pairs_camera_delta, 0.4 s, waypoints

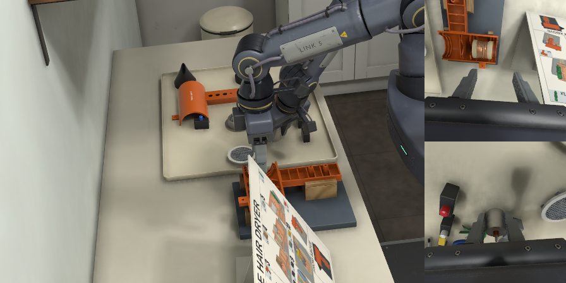R 161 -21 1774, -15 55 82, -82 39 -41, 31. L 93 30 1397, 9 81 58, 7 58 -81, 60. Base. Camera 1810, -9 -81 -58

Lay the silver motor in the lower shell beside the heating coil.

R: position x=-3 y=-16 z=-20 rotation rx=-1.3 ry=+1.3 rz=-0.3 grip=-4 | L: position x=+0 y=+0 z=+0
